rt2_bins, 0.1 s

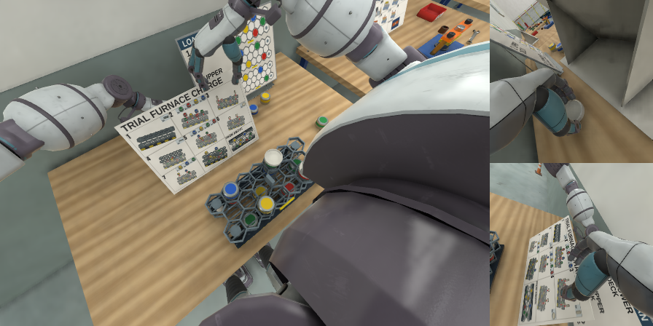R 494 -249 304, 1 -1 -100, 50 87 0, 67, tips 22 14 153, 34 101 155, 9 102 155. L 682 -90 20, 0 0 -100, 26 97 0, 52, tips 21 -21 153, 34 -93 155, 9 -93 154. Base. Head -38 64. Camera 109 -38 651, 34 -27 -90, -62 -79 0

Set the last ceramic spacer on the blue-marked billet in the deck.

0 128 128 128 128 128 128 112 128 128 128 128 128 128 128 128 128 128 128 130 128 128 128 179 128 128 128 128 128 128 128 128 128 128 128 128 128 128
